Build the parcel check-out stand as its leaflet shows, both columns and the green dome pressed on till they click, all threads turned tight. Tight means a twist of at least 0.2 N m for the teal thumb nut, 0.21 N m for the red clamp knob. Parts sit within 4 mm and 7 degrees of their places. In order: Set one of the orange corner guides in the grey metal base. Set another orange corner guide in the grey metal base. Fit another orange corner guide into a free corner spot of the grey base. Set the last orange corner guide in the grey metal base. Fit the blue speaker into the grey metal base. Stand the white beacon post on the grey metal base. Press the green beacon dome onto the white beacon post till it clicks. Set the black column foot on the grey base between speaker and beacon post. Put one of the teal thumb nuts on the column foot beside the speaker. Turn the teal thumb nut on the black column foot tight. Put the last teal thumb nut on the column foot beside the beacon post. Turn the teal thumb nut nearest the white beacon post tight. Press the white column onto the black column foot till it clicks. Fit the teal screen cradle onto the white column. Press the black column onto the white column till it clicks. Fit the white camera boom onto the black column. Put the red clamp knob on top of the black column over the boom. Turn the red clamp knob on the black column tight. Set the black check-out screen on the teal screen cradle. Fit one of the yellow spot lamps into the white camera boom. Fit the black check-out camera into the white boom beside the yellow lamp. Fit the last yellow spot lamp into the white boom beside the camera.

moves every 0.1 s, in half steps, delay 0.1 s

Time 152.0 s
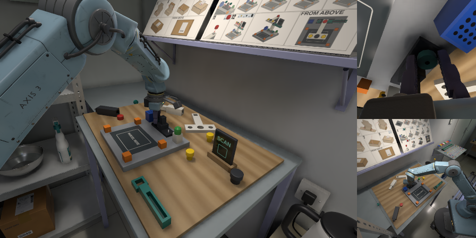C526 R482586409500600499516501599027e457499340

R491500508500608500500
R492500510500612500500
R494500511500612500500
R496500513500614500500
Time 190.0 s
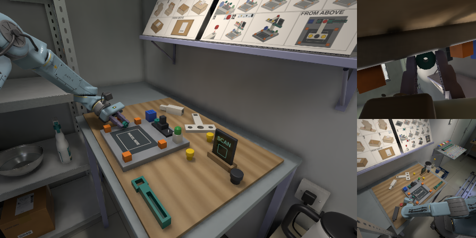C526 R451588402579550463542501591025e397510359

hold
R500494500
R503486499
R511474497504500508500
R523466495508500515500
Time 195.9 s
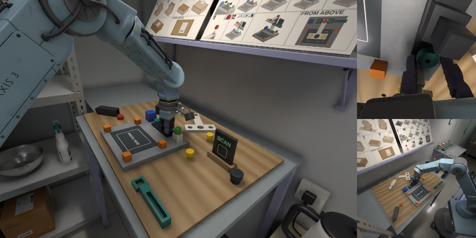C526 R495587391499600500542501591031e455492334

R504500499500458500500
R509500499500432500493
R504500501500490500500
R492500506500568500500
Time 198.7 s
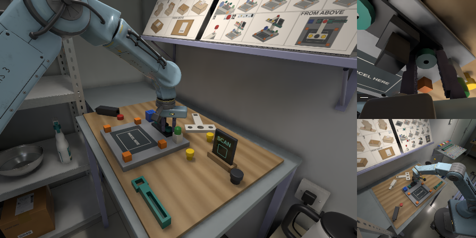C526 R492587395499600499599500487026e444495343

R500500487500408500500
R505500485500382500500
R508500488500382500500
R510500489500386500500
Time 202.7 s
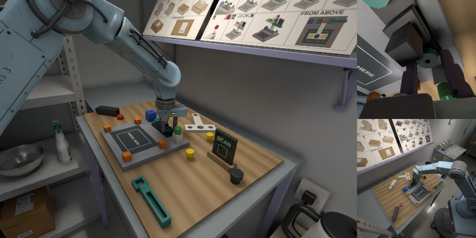C526 R492587393500600499593501536032e447493340

R511500491500384500500
R515500494500386500500
R516500497500388500492
R508500501500448500500
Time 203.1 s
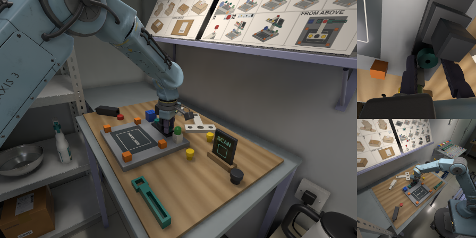C526 R495587391500600499533501594032e455492334

R497500503502536501500e486500512
R488500504499596502500
R487500506499614502500
R489500509500616500497
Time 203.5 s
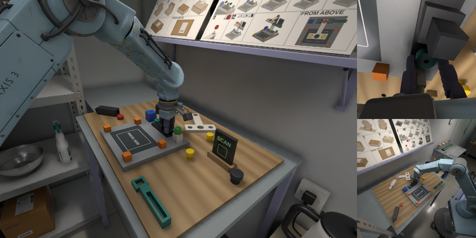C526 R495587392500600499550501587027e454493335

R491500510500618500500
R494500513500620500500
R496500513500620500500
R497500510500574500505
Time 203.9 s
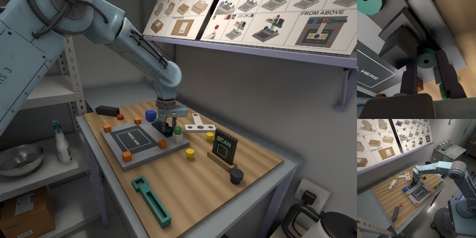C526 R492587394499600499600501506026e447494341

R498500499500482500500e496500499
R499500489500410500500
R503500484500384500500
R509498486500380500500
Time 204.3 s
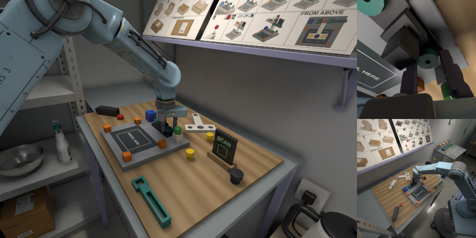C526 R492587393499600499596501527031e446494341

R512500489500382500500
R513500492500384500500
R515500494500386500500
R511500499500416500493
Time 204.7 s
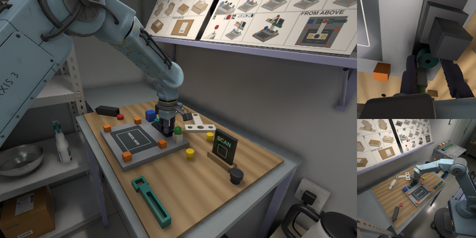C526 R495587391500600499540501592031e455492335

R501500503502502501500
R492500506502578501500
R488500504500610500500
R489500507500614500496e457500530
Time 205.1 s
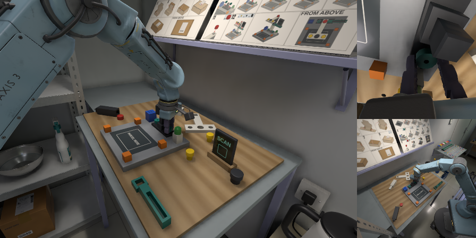C526 R494587392499600499552501585027e456493334

R491500510500614500500
R492500510498614499500
R497500510500598500500
R498500508500574500500
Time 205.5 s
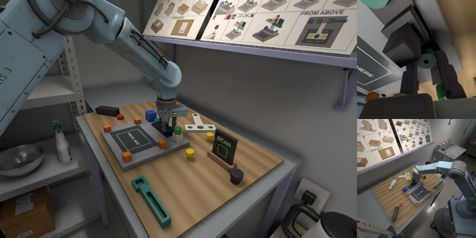C526 R493587394500600499598501518026e447493340

R501500504500540500500
R499500502500514500500
hold
hold
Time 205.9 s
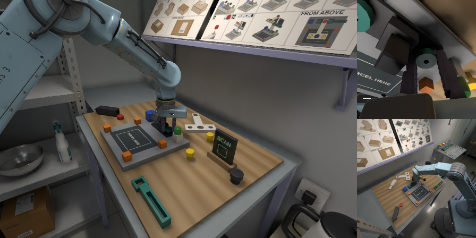C526 R492587395500600499600500492026e444494343

R500498494500456500510
R499498489500412500505
R502498486500394500500
R506502487500394500500
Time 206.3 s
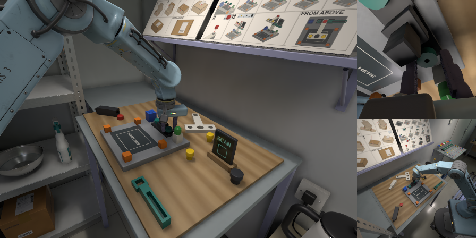C526 R492586393500600499594501533031e447493340

R510502489500394500500
R513500494500394500500
R514498496500394500500e529502482
R513500500500410500493
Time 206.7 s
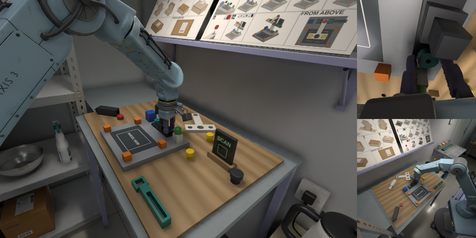C526 R495587391500600499542501591031e455492335

R501500503500486500500
R494500504500566500500
R491500503500608500500
R490500505500616500497
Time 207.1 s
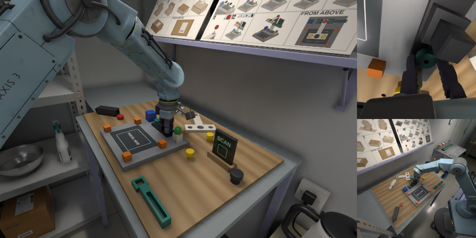C526 R495587392500600499538501593026e456493335

R491500508500616500500
R492500510500618500500
R494500511498620499500
R496500511498614499506e460514533
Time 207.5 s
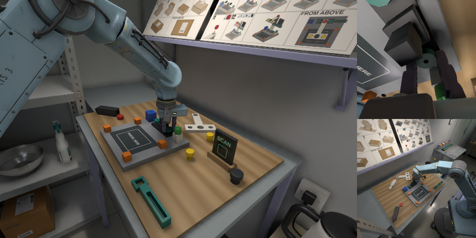C526 R493587394499600499598501520026e448493340

R497500503500540500500
R497500495500444500500
R502500486500394500500
R504500487500384500500
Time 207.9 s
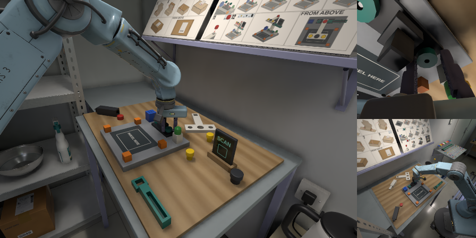C526 R492587394500600499599501515032e445494342

R508500488500382500500
R512500489500384500500
R515498492500386500500
R516500497500390500492
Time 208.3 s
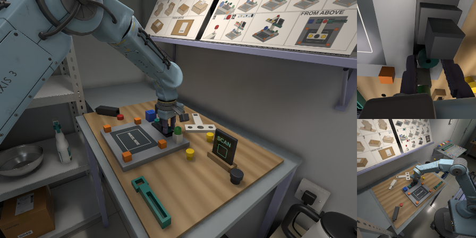C526 R494587391500600499551501586032e453492335

R508500502500448500500
R496500505502536501500e484500511
R488500504500594500500
R485500506500614500500
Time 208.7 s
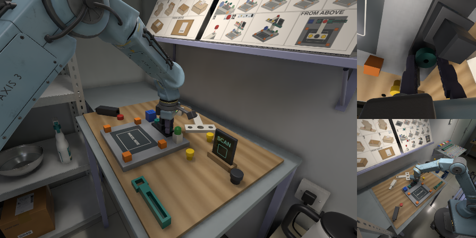C526 R495587392500600499540501592026e457493334

R489500509500618500497
R491500510500618500500
R494500513500618500500
R495500515500620500500
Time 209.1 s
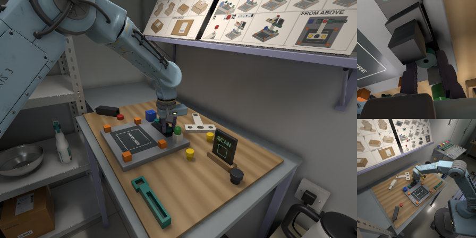C526 R493587393500600499592501539026e449493339

R497498510500574500506
R496498499500482500500
R499500489500410500500e520488479
R505500485500384500500e530488472
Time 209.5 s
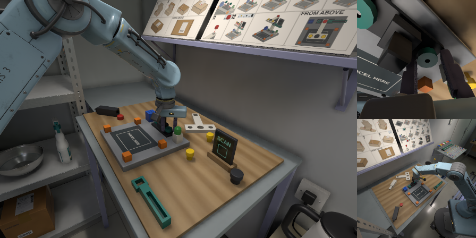C526 R492587394500600499600500506032e445494342

R508500488500382500500e535492471
R510500489500382500500e537494472
R513500492500384500500e538496475
R515500494502388501500e539502477
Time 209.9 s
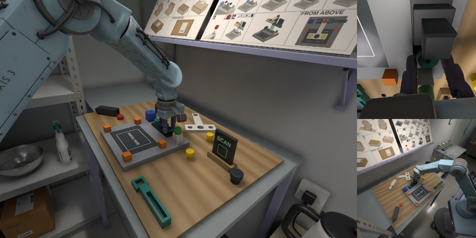C526 R494587392500600499559501581032e452492336

R513500498500414500492
R501500503500500500500
R489500507499578502500
R488500504499610502500
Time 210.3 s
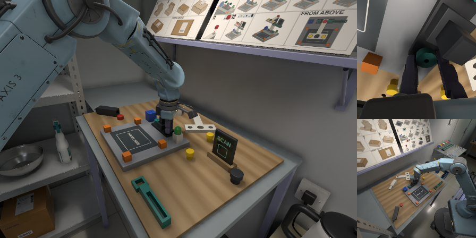C526 R495587392500600499532501595027e457493334

R487500506500616500500
R491500510500616500497
R492500510500614500500
R495500509500598500500
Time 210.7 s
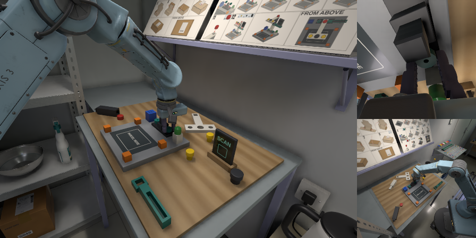C526 R493587393499600499593501537026e450493338

R498500508500574500500
R499500504498542499500
hold
R500500500
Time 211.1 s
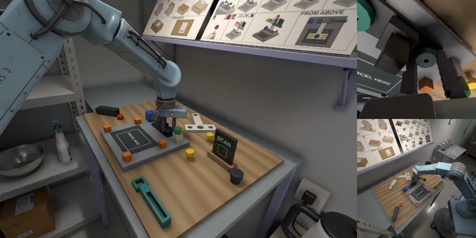C526 R492587395500600499600500492026e445494342

hold
R501500498500492500505
R500500494500456500500e507494492
R499500489500416500500
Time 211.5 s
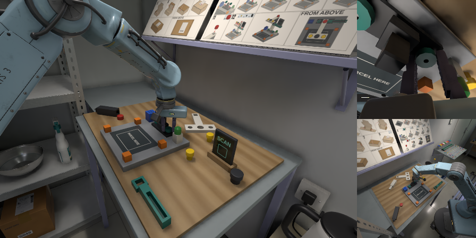C526 R492587394500600499600500498028e445494342

R502500488500396500500
R508500488500394500500
R512500489500394500500
R511498491502396501500
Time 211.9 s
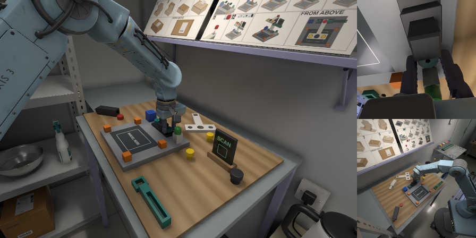C526 R493587392500600499574501567031e451492337

R512498496502394501500
R513500500500410500493
R503502503500484500500
R492502504500566500500
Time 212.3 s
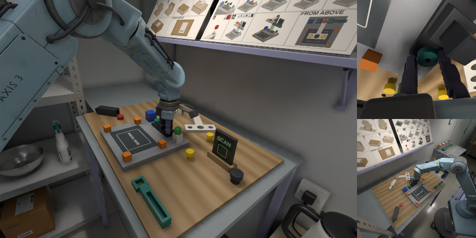C526 R496587392500600500516500599027e458492332

R488502504499608502500e460500527
R487502506499616502500
R491500510498616499497
R492500512498618499497
